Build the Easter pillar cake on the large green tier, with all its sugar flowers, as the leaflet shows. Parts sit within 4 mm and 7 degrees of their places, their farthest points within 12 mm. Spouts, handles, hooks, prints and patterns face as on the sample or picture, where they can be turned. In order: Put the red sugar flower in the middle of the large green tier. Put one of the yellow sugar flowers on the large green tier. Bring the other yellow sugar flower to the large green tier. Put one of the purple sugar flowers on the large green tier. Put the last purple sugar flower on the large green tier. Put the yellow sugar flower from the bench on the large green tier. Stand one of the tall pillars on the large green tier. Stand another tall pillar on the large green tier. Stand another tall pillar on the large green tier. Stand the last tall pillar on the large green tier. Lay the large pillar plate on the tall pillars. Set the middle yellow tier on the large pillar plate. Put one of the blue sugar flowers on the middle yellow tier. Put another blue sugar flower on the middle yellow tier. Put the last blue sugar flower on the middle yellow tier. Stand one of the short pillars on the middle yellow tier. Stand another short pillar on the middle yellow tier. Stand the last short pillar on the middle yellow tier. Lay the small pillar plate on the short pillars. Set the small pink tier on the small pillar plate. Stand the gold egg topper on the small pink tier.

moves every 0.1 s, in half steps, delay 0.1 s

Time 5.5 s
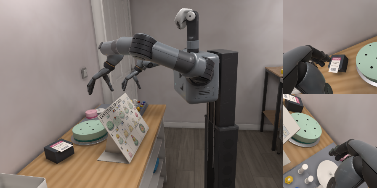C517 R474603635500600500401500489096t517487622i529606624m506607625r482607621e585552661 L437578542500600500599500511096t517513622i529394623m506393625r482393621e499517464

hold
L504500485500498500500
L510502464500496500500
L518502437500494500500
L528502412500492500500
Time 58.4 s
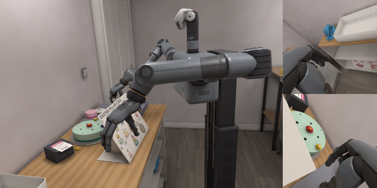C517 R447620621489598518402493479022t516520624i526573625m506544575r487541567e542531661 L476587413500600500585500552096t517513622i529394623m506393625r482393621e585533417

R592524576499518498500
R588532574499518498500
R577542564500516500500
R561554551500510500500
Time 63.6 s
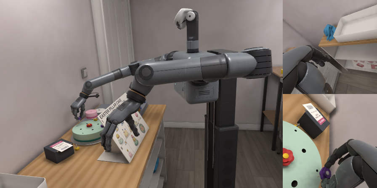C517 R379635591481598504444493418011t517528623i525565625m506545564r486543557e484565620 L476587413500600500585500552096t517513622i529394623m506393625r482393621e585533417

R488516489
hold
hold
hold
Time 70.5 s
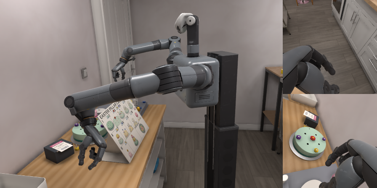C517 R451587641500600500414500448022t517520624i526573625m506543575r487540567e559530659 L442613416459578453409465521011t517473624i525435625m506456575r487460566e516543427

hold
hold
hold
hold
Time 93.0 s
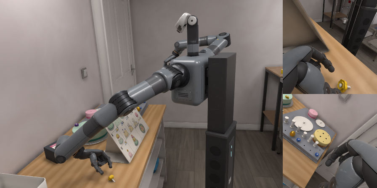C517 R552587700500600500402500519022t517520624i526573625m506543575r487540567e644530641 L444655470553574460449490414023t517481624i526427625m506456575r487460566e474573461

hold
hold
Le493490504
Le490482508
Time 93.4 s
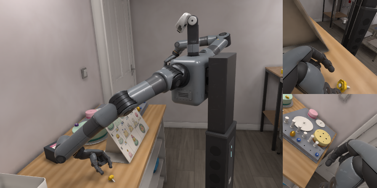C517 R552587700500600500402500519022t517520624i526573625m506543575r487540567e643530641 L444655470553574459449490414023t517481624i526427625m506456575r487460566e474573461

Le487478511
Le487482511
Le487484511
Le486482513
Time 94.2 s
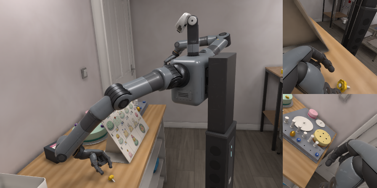C517 R552587700500600500402500519022t517520624i526573625m506543575r487540567e643530641 L444656470554574459449490415023t517481624i526427625m506456575r487460566e469566466

hold
hold
hold
L509512490497500497500
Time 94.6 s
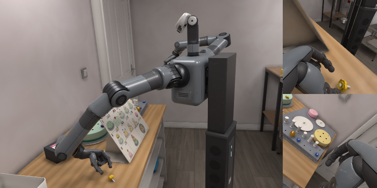C517 R552587700500600500402500519022t517520624i526573625m506543575r487540567e643530641 L444656470554574459449490415023t517481624i526427625m506456575r487460566e467564468

L516522484494500494500
L516522486
L515520489
L513518489
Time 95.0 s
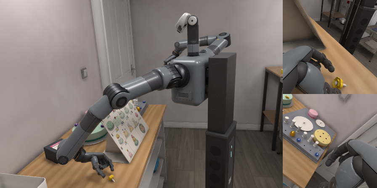C517 R552587700500600500402500519022t517520624i526573625m506543575r487540567e643530641 L447659467556571457449489415023t517481624i526427625m506456575r487460566e467567469

L511516490
L508510493
hold
hold
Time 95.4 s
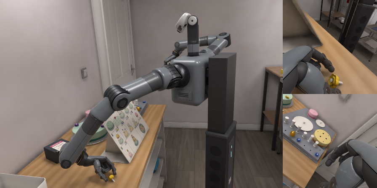C517 R552587700500600500402500519022t517520624i526573625m506543575r487540567e643530641 L449662465556571457449489415023t517481624i526427625m506456575r487460566e468568468

hold
L500502500
L500504500
L500506500
L500508500
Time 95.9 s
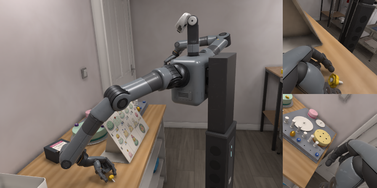C517 R552587700500600500402500519022t517520624i526573625m506543575r487540567e643530641 L449663465556571457449489415023t517481624i526427625m506456575r487460566e468569468

L500508500
L501508502
L500508500
L500508500
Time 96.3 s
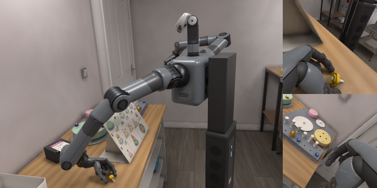C517 R552587700500600500402500519022t517520624i526573625m506543575r487540567e643530641 L449665465556571457449489415023t517481624i526427625m506456575r487460566e468570469

L500506500
L500500500
Lt499499499
hold
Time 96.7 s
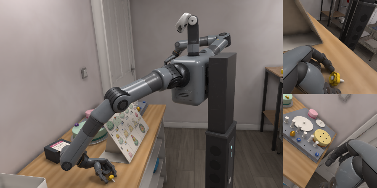C517 R552587700500600500402500519022t517520624i526573625m506543575r487540567e643530641 L449665465556571457449489415023t518481624i526427625m506456575r487460566e468571469

hold
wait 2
L502496499497498499500
L504490499r500499501
L502492499498498501500
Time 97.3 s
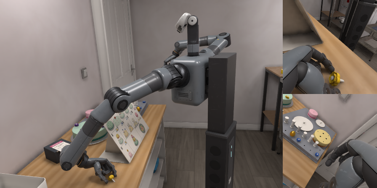C517 R552587700500600500402500519022t517520624i526573625m506543575r487540567e643530641 L449665465556571457449489415022t517480623i526427625m506456575r487460567e468571469

hold
hold
L500502500t500498501i500503500r500501499
Lt500493501i499509500
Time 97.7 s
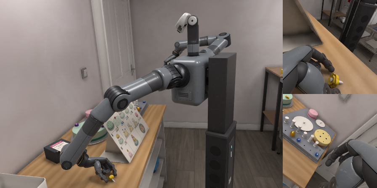C517 R552587700500600500402500519022t517520624i526573625m506543575r487540567e643530641 L450664465556571457450488414022t517480623i526427625m506456575r487459567e468569468

Lt500489500i499511500
Lt500495499i499505499
Li500502499
Lt501494499i499508498m500500499r500500499
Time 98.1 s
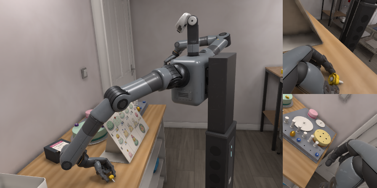C517 R552587700500600500402500519022t517520624i526573625m506543575r487540567e643530641 L450664465556571457450488414012t516474624i525434625m506456575r487460566e468570468

Lt502488497i499513496m500500497r500500497
Lt502484496i499516495
Lt502484496m500500497r500500497
Li499515495m500500497r500500497
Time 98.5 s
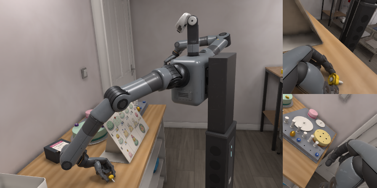C517 R552587700500600500402500519022t517520624i526573625m506543575r487540567e643530641 L450664465556571457450488414010t516473623i525436625m506456572r487460564e468570468

Lt503484496m500500497r500500497
Lm500500497r500500497
hold
Lt504484496m500500497r500499497
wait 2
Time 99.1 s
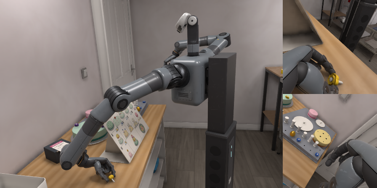C517 R552587700500600500402500519022t517520624i526573625m506543575r487540567e643530641 L450664465556571457450488414010t515473623i525436625m506456567r487460559e468570468

L500478500m500500497r500499499
L498460501
L484456503503500501500
L473464507506500504500t504484496m500499499r500499499
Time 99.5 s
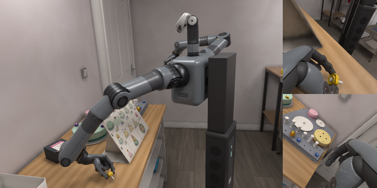C517 R552587700500600500402500519022t517520624i526573625m506543575r487540567e643530641 L449659465556571457450488414010t515473623i525436625m506456564r487458557e468566467

L469474508513500513500
L469484508520502521500
L457488510526502527500
L442486515530502532500
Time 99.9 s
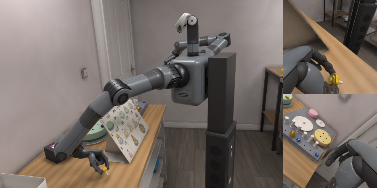C517 R552587700500600500402500519022t517520624i526573625m506543575r487540567e643530641 L441654468547581465450492414011t516473623i525436625m506455563r486458557e470561465

L434484522533502535500
L431484532536502537500
L433484540536502537500
L436482543534502537500
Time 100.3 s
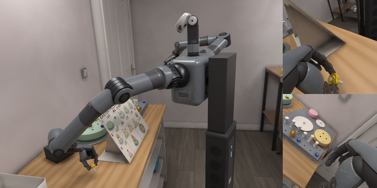C517 R552587700500600500402500519022t517520624i526573625m506543575r487540567e643530641 L426651475523597488450501414011t516473623i525436625m506455563r486458557e471559463

L440482552534500539500
L443482564533500535500
L445482580524502526500
L442478598514502516500e478506529
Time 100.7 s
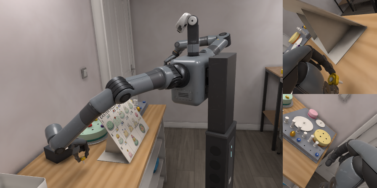C517 R552587700500600500402500519022t517520624i526573625m506543575r487540567e643530641 L412647488496599512448508415011t516473623i525436625m506455563r486458557e472558461

L451478612510500509500e472506535
L461478615506500506500e474506536
L472478617506500504500
L477476618506500506500
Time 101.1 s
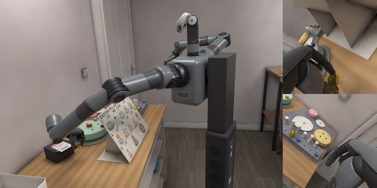C517 R552587700500600500402500519022t517520624i526573625m506543575r487540567e643530641 L402642512490598519447510416011t516473623i525436625m506455563r486458557e467560468

L479476619504500507500
L481478618504500505500
L483480611506500504500
L483482601506500504500
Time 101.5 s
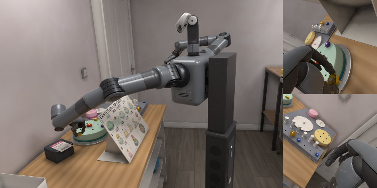C517 R552587700500600500402500519022t517520624i526573625m506543575r487540567e643530641 L397637538486597522446511417011t516473623i525436625m506455563r486458557e462561478

L487486578504500505500
L491494554504500505500
L495504535
L496510527t505484496
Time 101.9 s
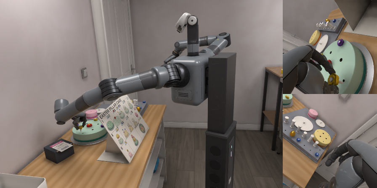C517 R552587700500600500402500519022t517520624i526573625m506543575r487540567e644530641 L395636554483595525446512417011t516473623i525436625m506455563r486458557e459564486

L497510516
hold
hold
hold
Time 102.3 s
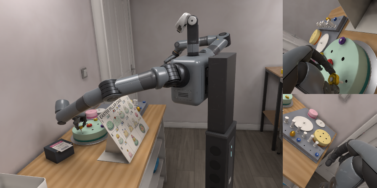C517 R552587700500600500402500519022t517520624i526573625m506543575r487540567e643530641 L394637557483595525446512417011t517473624i525436625m506455563r486458557e458565489

hold
hold
L503508503501500502500
L506516506499500504500
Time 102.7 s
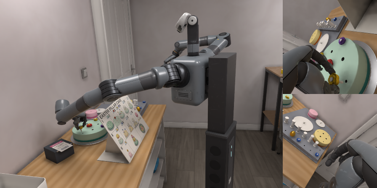C517 R552587700500600500402500519022t517520624i526573625m506543575r487540567e643530641 L394637557483595525446512417011t517473624i525436625m506455563r486458557e458565489

L504518505
L503514503
L503514501
L501510502
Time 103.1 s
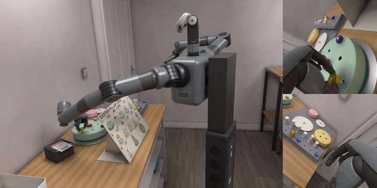C517 R552587700500600500402500519022t517520624i526573625m506543575r487540567e643530641 L395641558481595525445511417011t517473624i525436625m506455563r486458557e458567489

L500506500
hold
hold
hold
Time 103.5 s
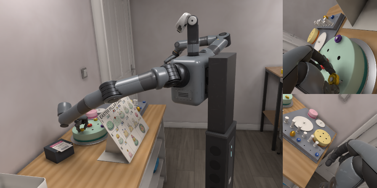C517 R552587700500600500402500519022t517520624i526573625m506543575r487540567e643530641 L395642558481595525445511417011t517473624i525436625m506455563r486458557e458567489

L500504500500492500500
L500508500500484500500
L501512497501478502500
L501516497501474502500t502484496
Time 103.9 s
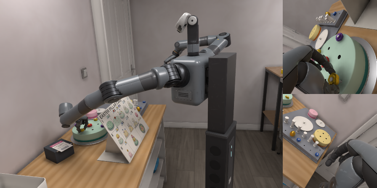C517 R552587700500600500402500519022t517520624i526573625m506543575r487540567e643530641 L395643558479595523452511413011t517473624i525436625m506455563r486458557e459567488

L501516497500476500500e506488479
L499514498500484500500
L497516499498492501500
L499518498
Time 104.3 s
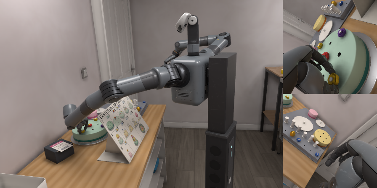C517 R553587700500600500402500519022t517520624i526573625m506543575r487540567e643530641 L395645558476595520466511407011t516473623i525436625m506455563r486458557e460565483

L499512498500500500500
hold
hold
L499510498t503488497i499512496
L499506496t501496499i500504499
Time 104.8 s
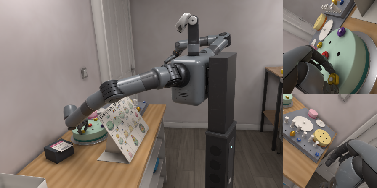C517 R553587700500600500402500519022t517520624i526573625m506543575r487540567e643530641 L395646558476595520466511407011t516473623i525436625m506455563r486458557e460566483

Lt500501500i500499500
L499502498t500502500i500499500
L499490498t500502500i500499500
L499472498t500503500i500499500
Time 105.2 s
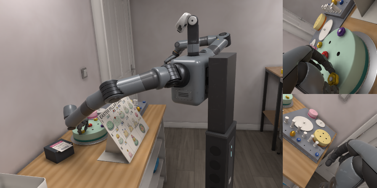C517 R552587700500600500402500519022t517520624i526573625m506543575r487540567e643530641 L395646558476595520466511406013t516474623i525433625m506455563r486458557e460565483

L500448500t500506500i500495500m500500502r500501502
L500434500i501493500m500501505r500501505
L500424500t501504500i501495500m500502507r500501505
L501422502m500501508r500501506
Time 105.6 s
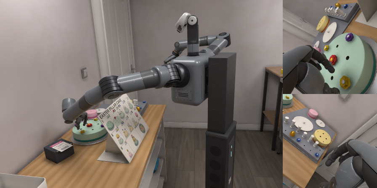C517 R552587700500600500402500519022t517520624i526573625m506543575r487540567e643530641 L395634557475595519466510407021t516480623i526428625m506456567r487459560e461560480

L501438502m500500506r500501505
L500460500m500499504r500501504
L499480498r500500503
Lm500500501
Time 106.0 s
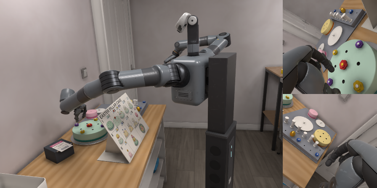C517 R552587700500600500402500519022t517520624i526573625m506543575r487540567e643530641 L395622558475595519466510406022t517480623i526427625m506456574r487460565e462553478

Lm500500501r500500501
hold
L501500502
L499496511502498499500
L501484535508496497500
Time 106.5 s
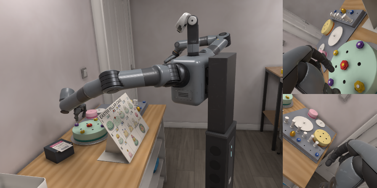C517 R552587700500600500402500519022t517520624i526573625m506543575r487540567e643530641 L395622558476595520466511406022t517481623i526427625m506456575r487460567e462553478

L506468568515492495500e493496517
L514452603523486492500e490488527
L522434632528482488500e488490534
L534416655534478482500e485492543
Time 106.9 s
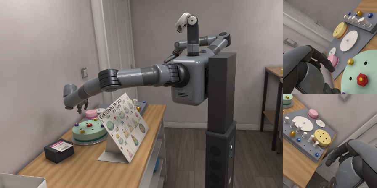C517 R552587700500600500402500519022t517520624i526573625m506543575r487540567e643530641 L397614576479593530475524406022t517481623i526427625m506456575r487460567e460552482

L548400674537476473500e484488554
L568388682536474464500e486478564
L588384684535472454500e490472569
L609386678530470445500e493470574
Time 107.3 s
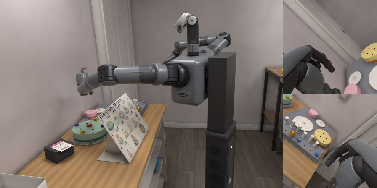C517 R552587700500600500402500519022t517520624i526573625m506543575r487540567e643530641 L409591614492586551501551414022t517481623i526427625m506456575r487460567e457548494

L632398666520470440500e500460580
L635422638509470444500
L611460591496470463500
L588490553487468479500e509474545
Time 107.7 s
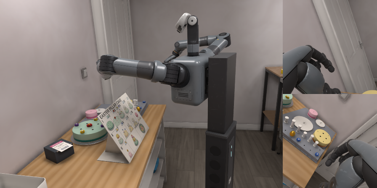C517 R552587700500600500402500519022t517520624i526573625m506543575r487540567e644530641 L437572647514579560541551424022t517481623i526427625m506456575r487460567e457539511

L579506526478468486500e510476537
L581518508471470491500e512474536
L583526495469472496500
L585532482466474499500
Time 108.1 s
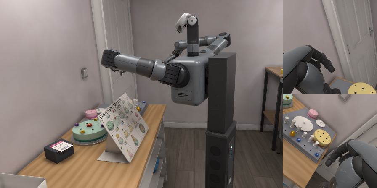C517 R552587700500600500402500519022t517520624i526573625m506543575r487540567e643530641 L454575652509587548562533429022t517481623i526427625m506456575r487460567e459533520

L580536467463476502500
L571534453462478507500e519470532
L562530445463480508500e518476530
L554526442463484510500
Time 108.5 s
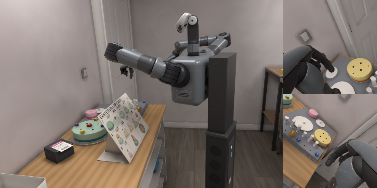C517 R552587700500600500402500519022t517520624i526573625m506543575r487540567e643530641 L471583643500597524574516434022t517481623i526427625m506456575r487460567e463526527

L543522441466486512500
L535516446470488512500
L527512455477492512500
L519508464482494510500
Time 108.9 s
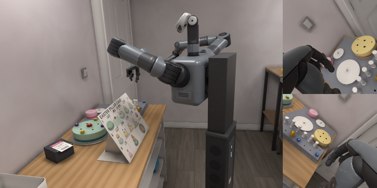C517 R552587700500600500402500519022t517520624i526573625m506543575r487540567e643530641 L480587630491600501579508439022t517481623i526427625m506456575r487460567e467521532

L510504473487496506500
L504500486492498503500
hold
hold
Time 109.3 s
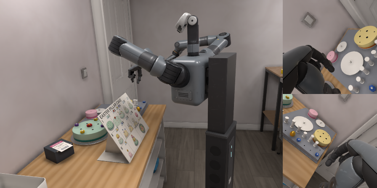C517 R552587700500600500402500519022t517520624i526573625m506543575r487540567e643530641 L482588625487599493580507440022t517481623i526427625m506456575r487460567e469519533

hold
B496500495
B488500484
B477501468
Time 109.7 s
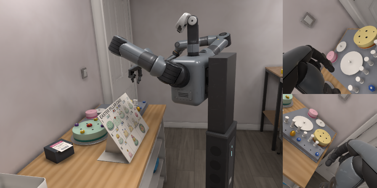C517 R554588700501600500402501520022t517520624i526573625m506543575r487540567e644530640 L483588625487599493580506440022t517481623i526427625m506456575r487460567e470519533

R511496496 L509496497501500502500 B466501453
R518496495 L516494496 B457502442
B451503434
B447504428
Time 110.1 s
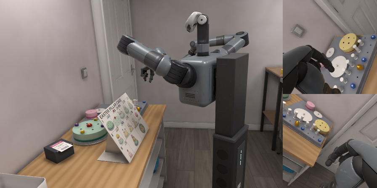C517 R591588692501600500406501534022t517520624i526573625m506543575r487540567e667530623 L509588628485599495570507429022t517481623i526427625m506456575r487460567e480519538

B446504428
R498498497 L496500498 B447504430
B450503434
R497498500 B455503442
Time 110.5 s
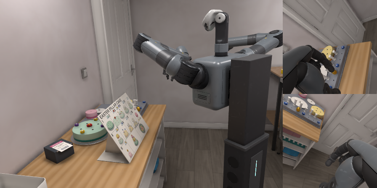C517 R642588669500600500416500554022t517520624i526573625m506543575r487540567e701530585 L548588625484599498552507415022t517481623i526427625m506456575r487460567e500519545

B462502451
B471502463
R490502504 B482501478
L490504505 B493501492
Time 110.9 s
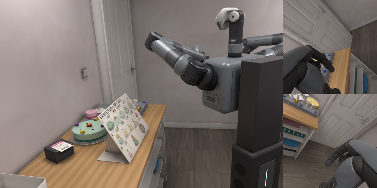C517 R672587648500600500424500565022t517520624i526573625m506543575r487540567e719530554 L573587618484599501540507409022t517481623i526427625m506456575r487460567e515519546

R489502509 L489504506 B504501496
B515500488
B525500475
R502504504 L503502505 B534499463
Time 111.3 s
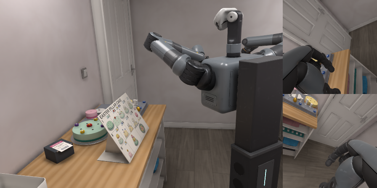C517 R671587650500600500425500567022t517520624i526573625m506543575r487540567e720530553 L572588622485599501538507408022t517481623i526427625m506456575r487460567e515519548

R506504502 B543498455
B550498449
L501502506 B557497445
B562496441
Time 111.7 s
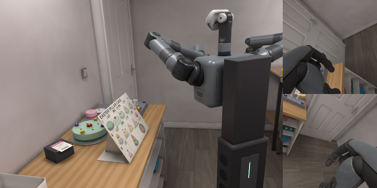C517 R685587660500600500435500576022t517520624i526573625m506543575r487540567e719530556 L583588644485599503526507404022t517481623i526427625m506456575r487460567e516519576

B565496438
R503502502 B567496438
B568496438
B567495438
